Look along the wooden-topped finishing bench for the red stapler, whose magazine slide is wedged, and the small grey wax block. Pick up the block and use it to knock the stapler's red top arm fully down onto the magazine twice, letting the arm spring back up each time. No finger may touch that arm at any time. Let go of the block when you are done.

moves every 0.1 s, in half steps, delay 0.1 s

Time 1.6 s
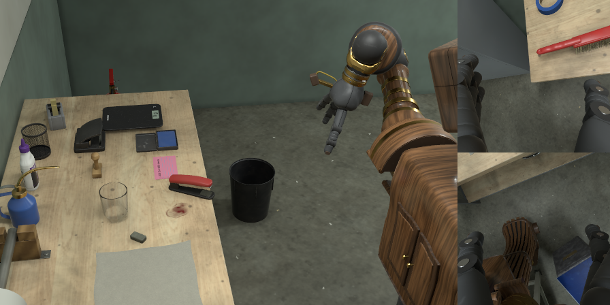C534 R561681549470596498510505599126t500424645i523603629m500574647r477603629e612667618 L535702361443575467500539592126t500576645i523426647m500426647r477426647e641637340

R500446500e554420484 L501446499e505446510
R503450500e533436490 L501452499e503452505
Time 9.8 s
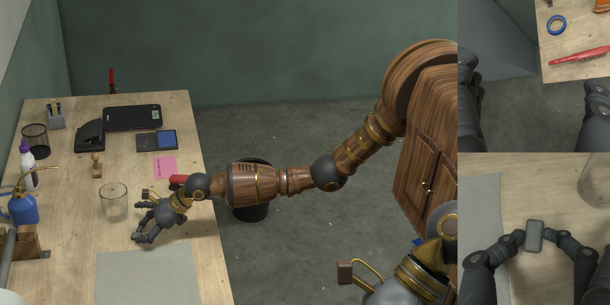C534 R440770550429570497492495600018t500481644i523596634m500517646r477596634e566716552 L535655361443576467500540592126t500576645i523426647m500426647r477426647e641589340

Ri500493505r500493505
Ri500493504r500493504
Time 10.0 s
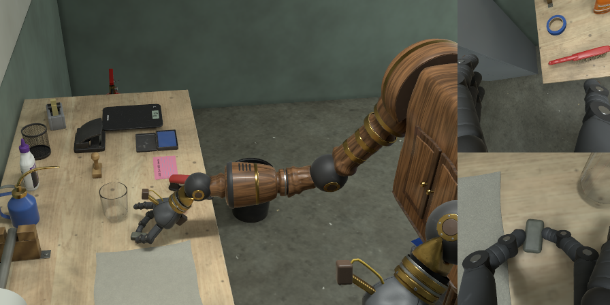C534 R440770550429570497492495600018t500481644i523594637m500517646r477594637e566716552 L535655361443576467500539592126t500576645i523426647m500426647r477426647e641589340

hold
Ri500507495r500506495
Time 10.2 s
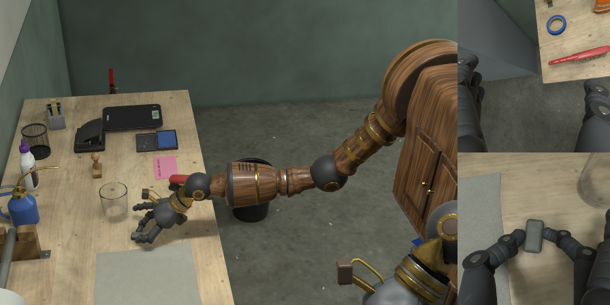C534 R440770550429570497492495600018t500481644i523588640m500517646r477590639e566716552 L535655361443575467500540592126t500576645i523426647m500426647r477426647e641589340

Ri500512491r500510492
Ri500512491r500512491
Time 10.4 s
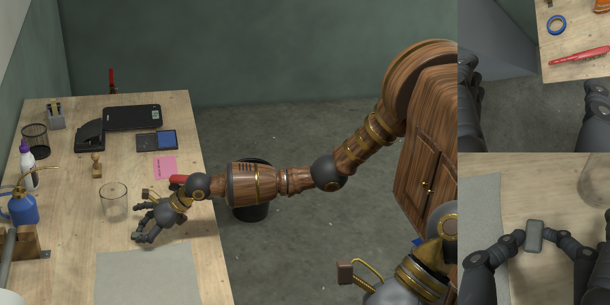C534 R440770550429570497492495600018t500481644i523591638m500517646r477591638e566716552 L535655361443575467500540592126t500576645i523426647m500426647r477426647e641589340

Ri500510492r500505496
Rr500501500
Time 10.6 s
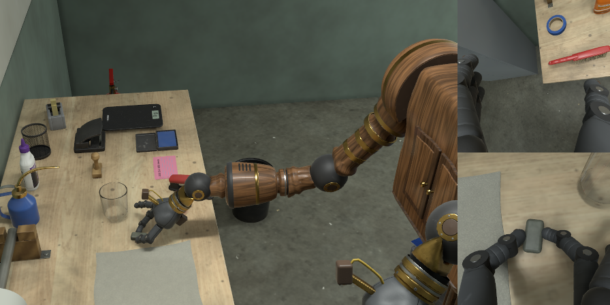C534 R440770550429570497492495600018t500481644i523598632m500517646r477599632e566716552 L535655361443576467500539592126t500576645i523426647m500426647r477426647e641589340

Rr500499501
hold
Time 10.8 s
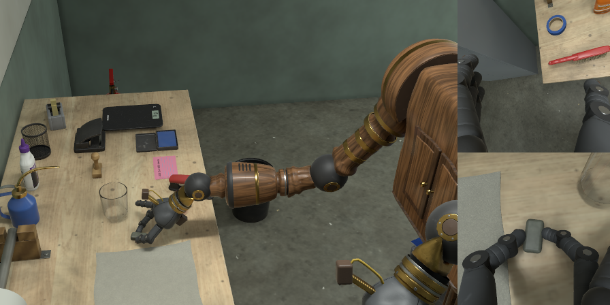C534 R440770550429570497492495600018t500481644i523604628m500517646r477599632e566716552 L535655361443576467500539592126t500576645i523426647m500426647r477426647e641589340

hold
hold
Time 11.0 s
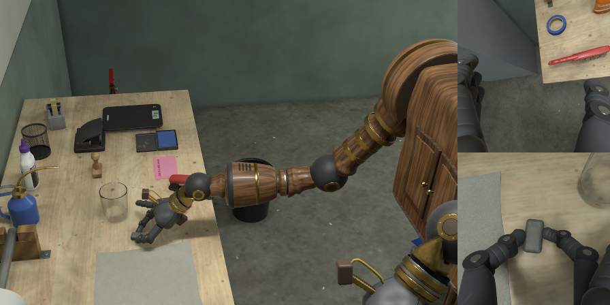C534 R440770550429570497492495600018t500481644i523604628m500517646r477598633e566716552 L535655361443576467500539592126t500576645i523426647m500426647r477426647e641589340

hold
R511458512
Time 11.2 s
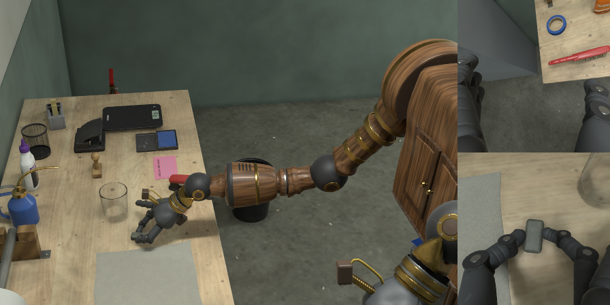C534 R440770550429570497492495600018t500481644i523604628m500517646r477598632e566716552 L535655361443576467500540592126t500576645i523426647m500426647r477426647e641589340

R520416523
R524398527
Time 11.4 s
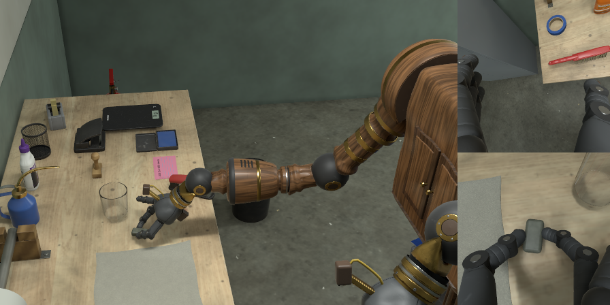C534 R442761553429570497492495600018t500481644i523604628m500517646r477598632e569716557 L535656361443576467500539592126t500576645i523426647m500426647r477426647e641589340

R527402530
R539422543
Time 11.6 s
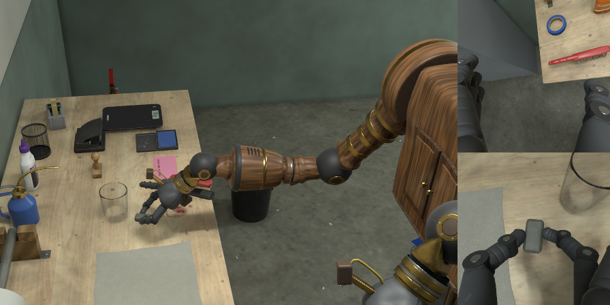C534 R444753555429570498492495600018t500481644i523604628m500517646r477599632e571715560 L535655361443576467500540592126t500576645i523426647m500426647r477426647e641589340

R553448561500502500500
R564474573
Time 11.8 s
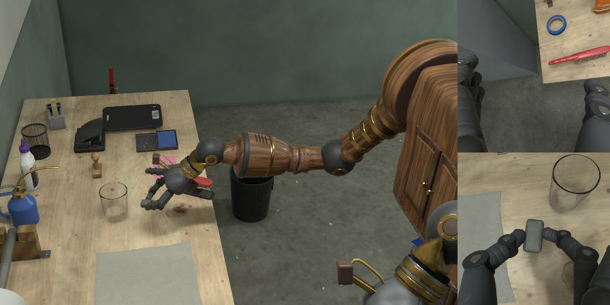C534 R451744562429570498493495600018t500481644i523604628m500517646r477599632e577712572 L535656361443576467500539592126t500576645i523426647m500426647r477426647e641589340

R570492578499502499500
R571498579499504499500
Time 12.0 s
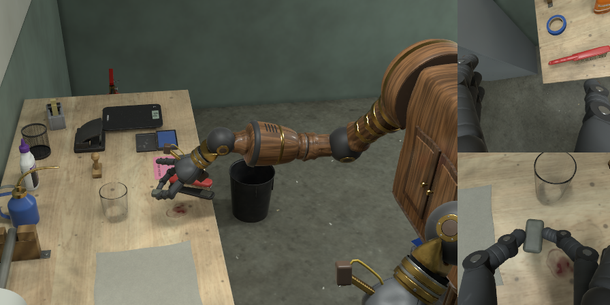C534 R456744568429570498493495600018t500481644i523604628m500517646r477599632e581710578 L535656361443576467500539592126t500576645i523426647m500426647r477426647e641589340

R570498578500504500500
R568500577501508499500
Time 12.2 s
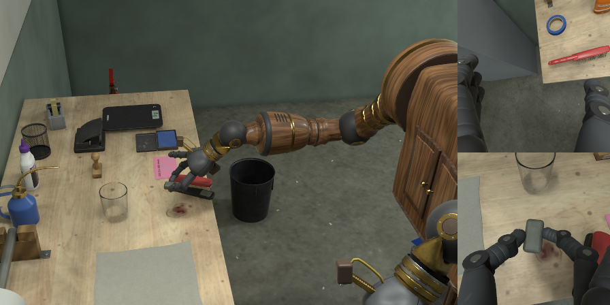C534 R464743577429571499495496600018t500481644i523604628m500517646r477599632e588704589 L535655362443575467500540592126t500576645i523426647m500426647r477426647e641589340

R567502575501512499500
R559504566500522497500
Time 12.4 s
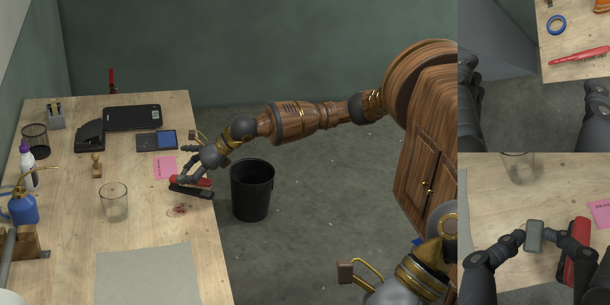C534 R472744585430571502498495600018t500481644i523604628m500517646r477599632e595694600 L535655361443576467500540592126t500576645i523426647m500426647r477426647e641589340

R548506551500528497500
R526504528500520497500
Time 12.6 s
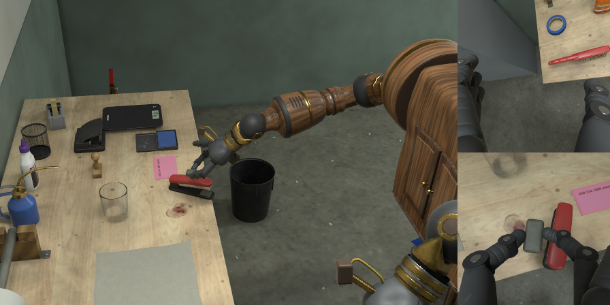C534 R478744592431572508507495600018t500481644i523604628m500517646r477599632e598684608 L535655361443575467500540592126t500576645i523426647m500426647r477426647e641589340

R508502509500508500500
hold
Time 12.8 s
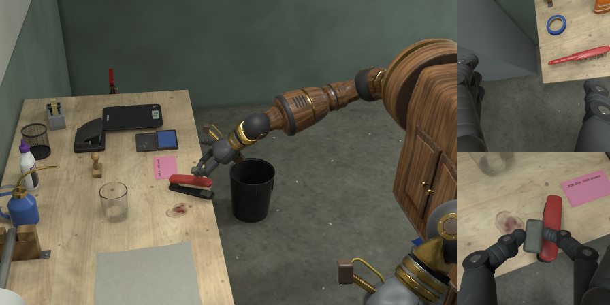C534 R480744595432572512513496599018t500481644i523604628m500517646r477599632e600680610 L535655361443575467500540592126t500576645i523426647m500426647r477426647e641589340

hold
R517506526
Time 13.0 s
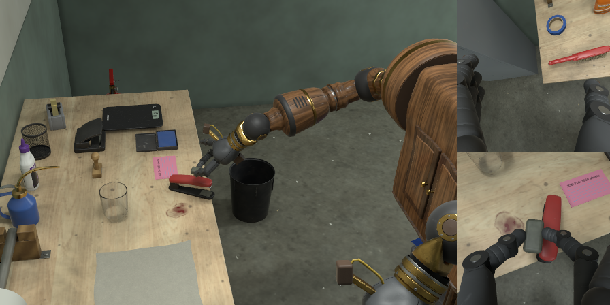C534 R480745595431572513514495599018t500481644i523604628m500517646r477599632e600680610 L535655361443576467500539592126t500576645i523426647m500426647r477426647e641589340

R532512545
R525516533
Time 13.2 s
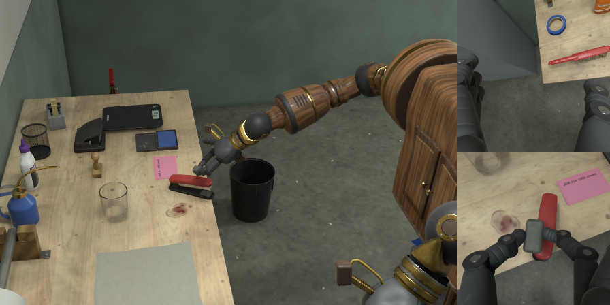C534 R483746600431572513514495599018t500481644i523604628m500517646r477599632e600672613 L535655361443576467500539592126t500576645i523426647m500426647r477426647e641589340

R509522511
R500550503
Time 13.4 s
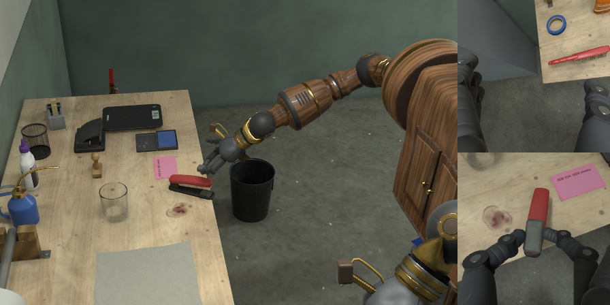C534 R485748601431572513513495599018t500481644i523604628m500517646r477599632e600671614 L536655362443575467500540592126t500576645i523426647m500426647r477426647e641589340

R497578500
R500568497
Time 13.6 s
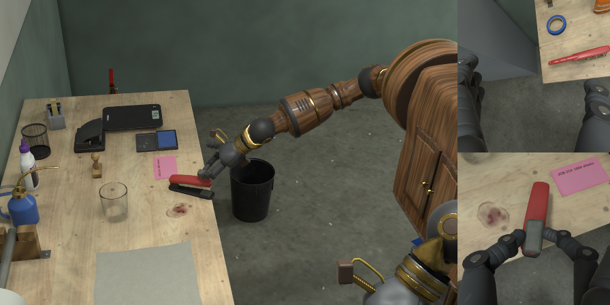C534 R484754601432572513513496599018t500481644i523604628m500517646r477599632e602679611 L535655361443575467500539592126t500576645i523426647m500426647r477426647e641589340

R501532499
R501484501
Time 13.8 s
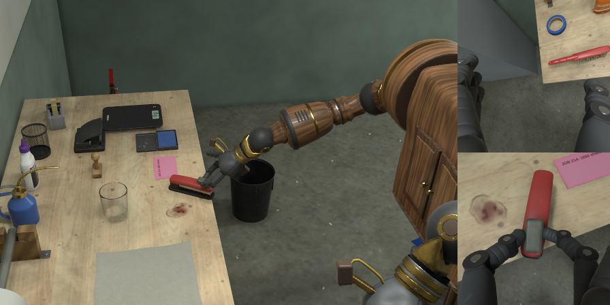C534 R484760601431571513513495599018t500482643i523604628m500517646r477599632e604688605 L535655361443575467500539592126t500576645i523426647m500426647r477426647e641589340

R500446503
R499428501
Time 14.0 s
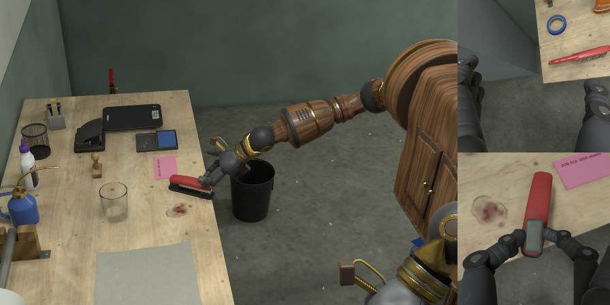C534 R485757601431571513514495599018t500482644i523604628m500517646r477599632e604687606 L536655361443575467500539592126t500576645i523426647m500426647r477426647e641589340

R499452499
R501494499
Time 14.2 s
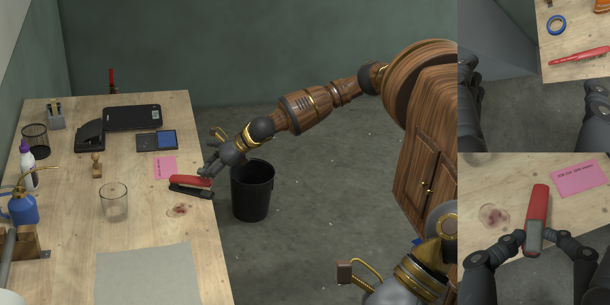C534 R484749601431572513513495599018t500482644i523604628m500517646r477599632e602677612 L535655362443576467500540592126t500576645i523426647m500426647r477426647e641589340

R501542499
R500576500
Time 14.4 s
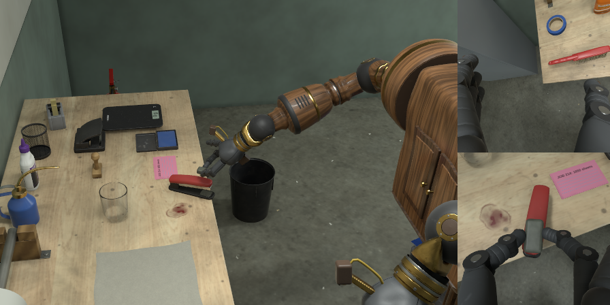C534 R484751601432572513513495599018t500482644i523604628m500517646r477599632e601675612 L535655361443576467500539592126t500576645i523426647m500426647r477426647e641589340

R500562500
hold
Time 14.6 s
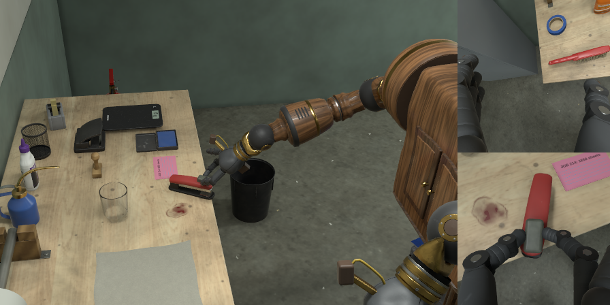C534 R484760601431572513514496599018t500482644i523604628m500517646r477599632e604689605 L536655361443575467500539592126t500576645i523426647m500426647r477426647e641589340

R500476503
R497438503
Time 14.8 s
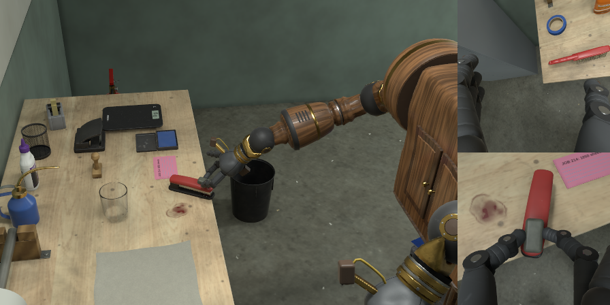C534 R485758601431571513514495599018t500482644i523604628m500517646r477599632e604686606 L536655361443575467500539592126t500576645i523426647m500426647r477426647e641589340

R499430501
R501460499
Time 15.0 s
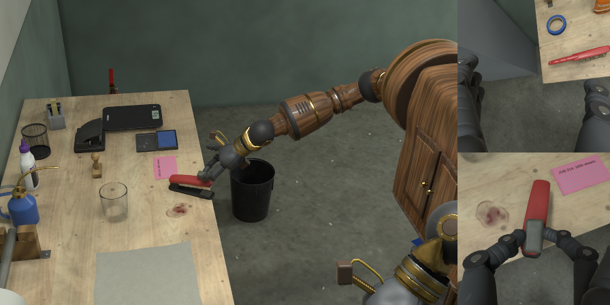C534 R484751601431572513514495599018t500482644i523604628m500517646r477599632e603681610 L535655361443576467500540592126t500576645i523426647m500426647r477426647e641589340

L503498500
R501496499
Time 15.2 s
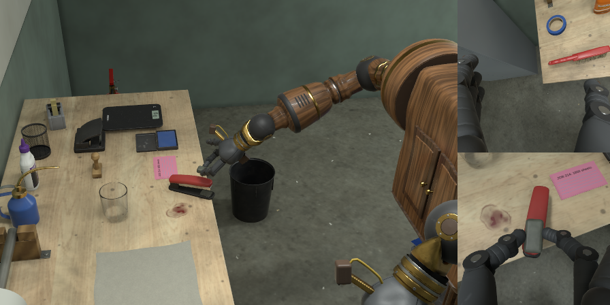C534 R484749601432572513514495599018t500482644i523604628m500517646r477599632e601674613 L535655361443576467500540592126t500576645i523426647m500426647r477426647e641589340

hold
hold
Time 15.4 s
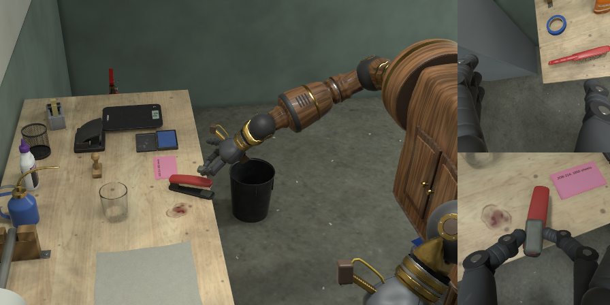C534 R485748601431572513514495599018t500482644i523604628m500517646r477599632e601673613 L536655361443575467500540592126t500576645i523426647m500426647r477426647e641589340

R479494460500492500500
R461486420500484500500
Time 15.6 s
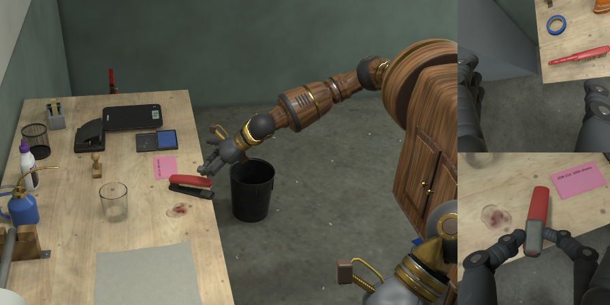C534 R484748600432572512513495599018t500482644i523604628m500517646r477599632e601673613 L535655362443575467500540592126t500576645i523426647m500426647r477426647e641589340

R456488402499482501500
R454496401500482503500
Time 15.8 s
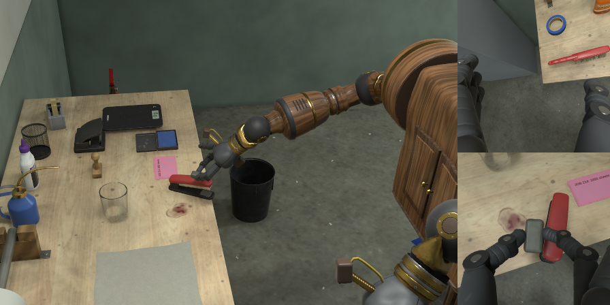C534 R479747590431572507506496600018t500482644i523604628m500517646r477599632e600683608 L535655362443575467500540592126t500576645i523426647m500426647r477426647e641589340

R455508404500482503500
R456522410499482501500
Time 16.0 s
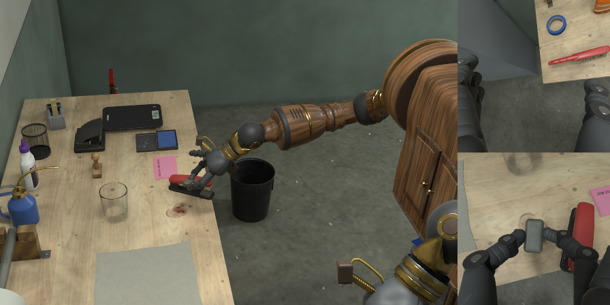C534 R473747577430571502498495600018t500482644i523604628m500517646r477599632e597700596 L535655361443575467500539592126t500576645i523426647m500426647r477426647e641589340

R468550434499486501500
R481574459501492501500
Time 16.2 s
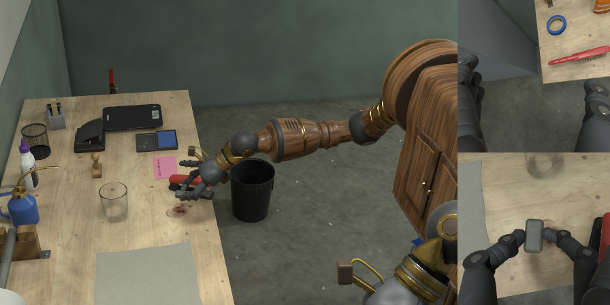C534 R469752569429571497492496600018t500482644i523604628m500517646r477599632e594708586 L535655361443576467500539592126t500576645i523426647m500426647r477426647e641589340

R490574475501496501500
R495558485499496501500
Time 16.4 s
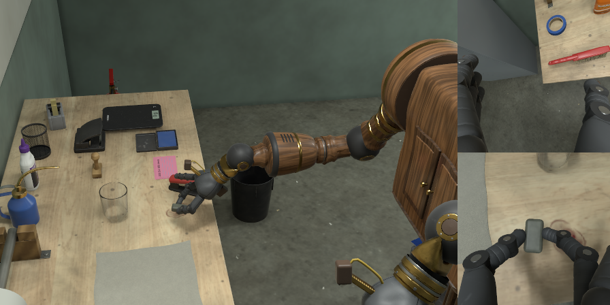C534 R467759566429571497491495599018t500482644i523604628m500517646r477599632e594711582 L535655361443576467500540592126t500576645i523426647m500426647r477426647e641589340

R498544490
R498534493
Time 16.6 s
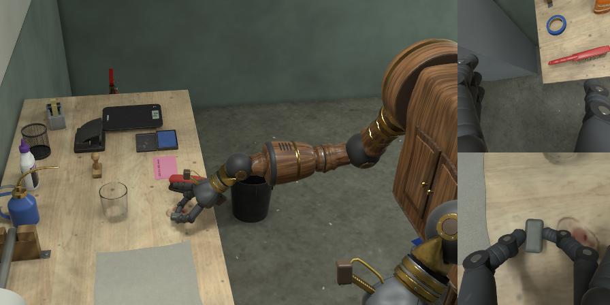C534 R467765565429570495489496599018t500482644i523604628m500517646r477599632e593714577 L535655361443576467500539592126t500576645i523426647m500426647r477426647e641589340

R497524495
R498516496
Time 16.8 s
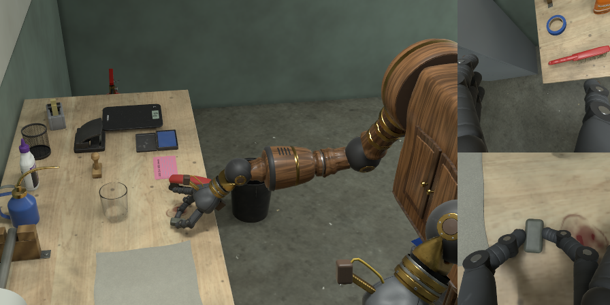C534 R467768564429570495489496599018t500482644i523604628m500517646r477599632e593716575 L535655361443575467500540592126t500576645i523426647m500426647r477426647e641589340

R500508497
hold
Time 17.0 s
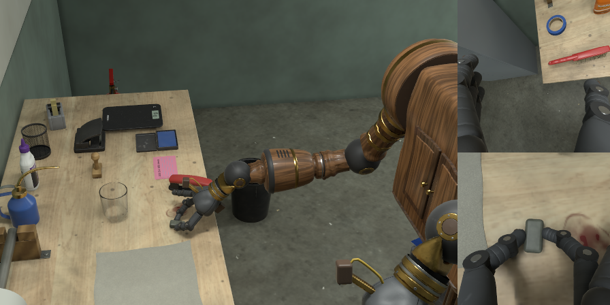C534 R466770563429570495489496599018t500482644i523604628m500517646r477599632e592716573 L535655361443576467500539592126t500576645i523426647m500426647r477426647e641589340

hold
hold
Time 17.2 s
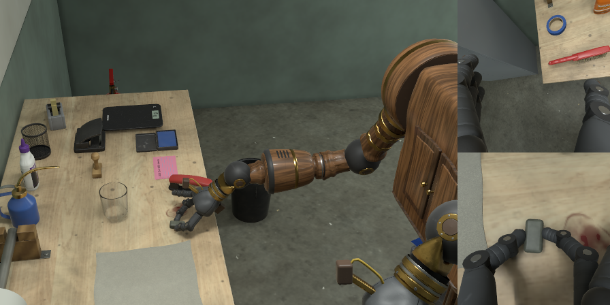C534 R466770563429570495489496599018t500482644i523604628m500517646r477599632e592716573 L535655361443575467500539592126t500576645i523426647m500426647r477426647e641589340

hold
R501502501
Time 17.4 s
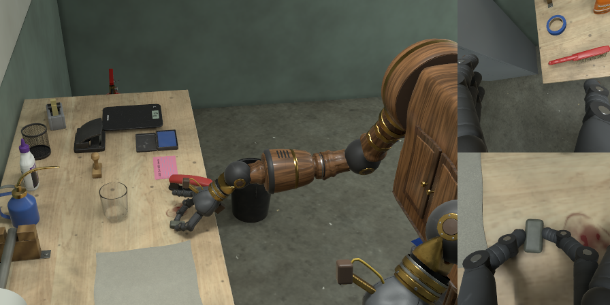C534 R466770563429570495489496599018t500482644i523604628m500517646r477599632e592716573 L535655361443575467500540592126t500576645i523426647m500426647r477426647e641589340

hold
hold
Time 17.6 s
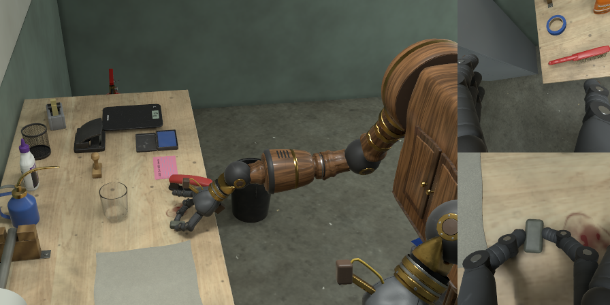C534 R466770563429570495489496599018t500482644i523604628m500517646r477599632e592716573 L535655361443576467500539592126t500576645i523426647m500426647r477426647e641589340

R501500501
hold
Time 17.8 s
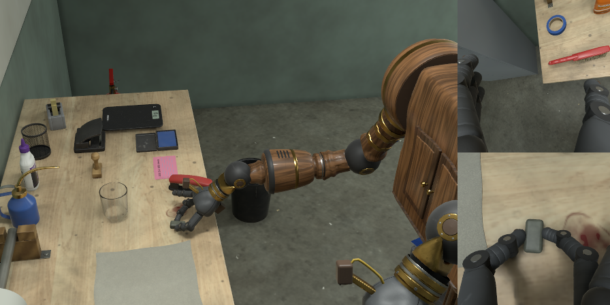C534 R466770563429570495489496599018t500482644i523604628m500517646r477599632e592716573 L535655361443576467500539592126t500576645i523426647m500426647r477426647e641589340

hold
R499500501500498500500t500510496i500501499m500482493
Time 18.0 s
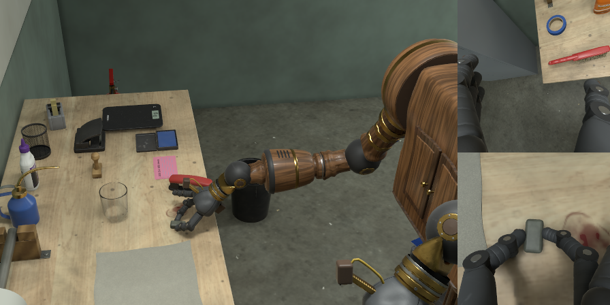C534 R467770563429570495489496599018t500482644i523604628m500517646r477599632e592716573 L535655361443575467500539592126t500576645i523426647m500426647r477426647e641589340

R499498501t500501500i500499500m500499500
R500496500500500500500t500498500i500499500m500501500
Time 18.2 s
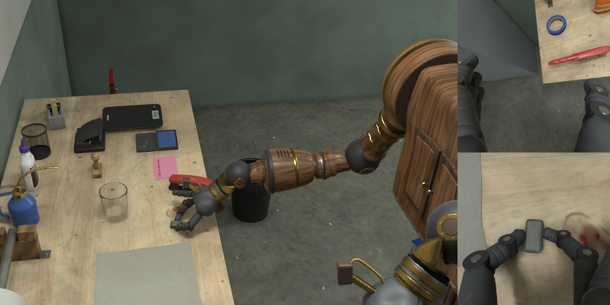C534 R466770564429571495489496599019t500481644i523604628m500518646r477599632e592716573 L535655361443576467500539592126t500576645i523426647m500426647r477426647e641589340

Rt500497500m500502500
R500492500t500496500i500502498m500503500
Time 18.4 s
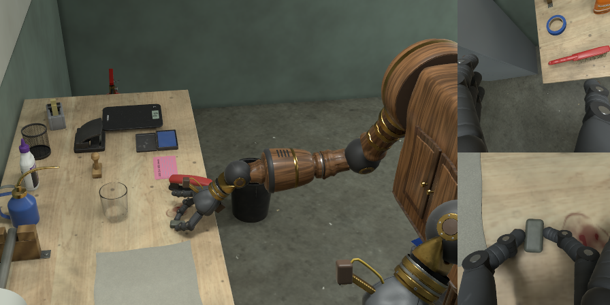C534 R466770564429571495489496599022t500480644i523600631m500520647r477599632e592716574 L535655361443576467500540592126t500576645i523426647m500426647r477426647e641589340

R500480500t500491500m500508499r500501499
R504446501t500483501m500517500r500502498
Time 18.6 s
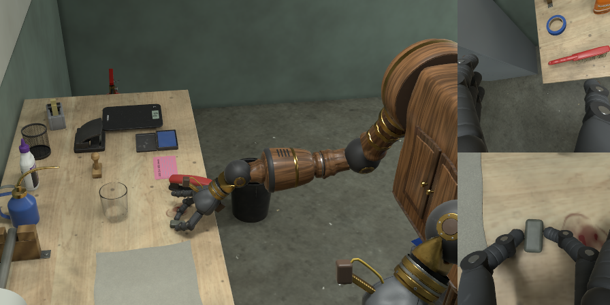C534 R466769564429571495489496599025t500478644i523599632m500521646r477599632e592716574 L535655361443576467500539592126t500576645i523426647m500426647r477426647e641589340

R510412501t500482501m500518500r500503497
R519396503r500503498
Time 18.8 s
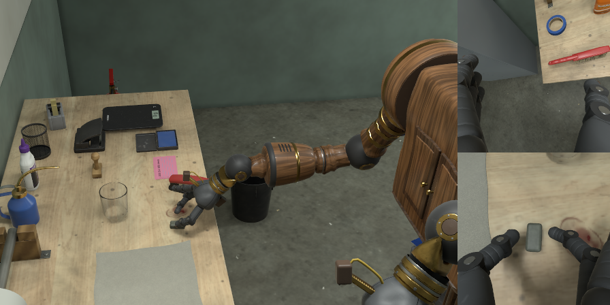C534 R467761564429570495489496599042t500470645i523600632m500530646r477600631e593715576 L535655361443576467500539592126t500576645i523426647m500426647r477426647e641589340

R531398504i500504496
R540400506r500501499
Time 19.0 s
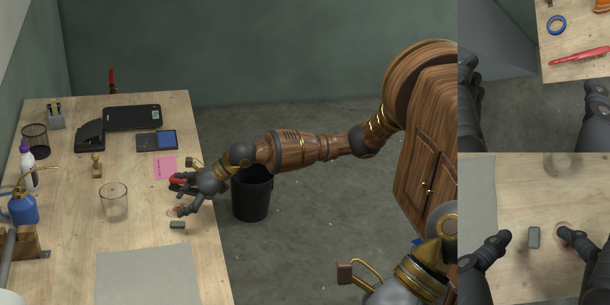C534 R470750564429570495489496599059t500461645i523600632m500538646r477602629e594710583 L535655361443576467500540592126t500576645i523426647m500426647r477426647e641589340

R541410505i500503498
R527446503
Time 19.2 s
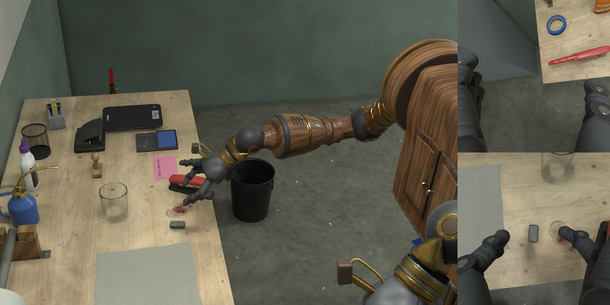C534 R475737565429570495489495599062t500459645i523600631m500539646r477601631e597698597 L535655361443575467500540592126t500576645i523426647m500426647r477426647e641589340

R508482500t500499500i500503497r500504497
Ri500501499r500504496
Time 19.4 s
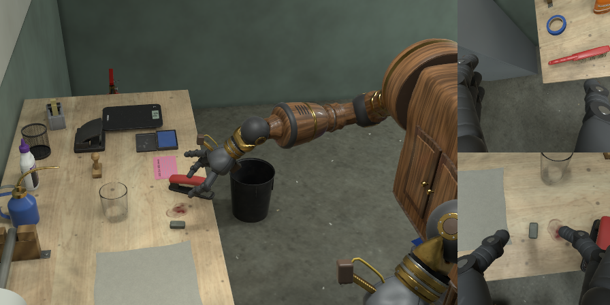C534 R477735565429570495489496599063t500459645i523602630m500539646r477599633e597695600 L536655362443575467500540592126t500576645i523426647m500426647r477426647e641589340

hold
Rr500504497
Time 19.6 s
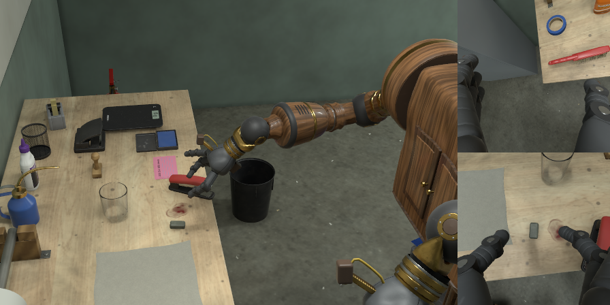C534 R476735565429570495489496599063t500459645i523603629m500540646r477600631e597695600 L535655361443576467500540592126t500576645i523426647m500426647r477426647e641589340

R501498501r500502498
Rr500504496
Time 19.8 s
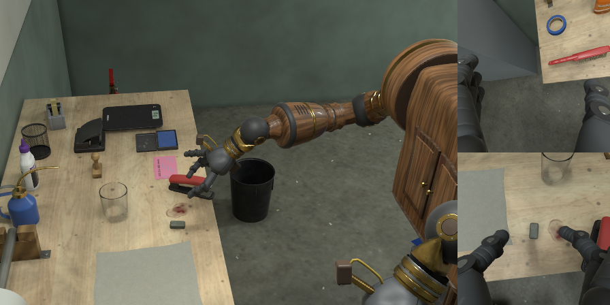C534 R476735565429570495489496599063t500459645i523603629m500539646r477601631e597695600 L535655361443576467500539592126t500576645i523426647m500426647r477426647e641589340

Rr500501499
Rr500501499
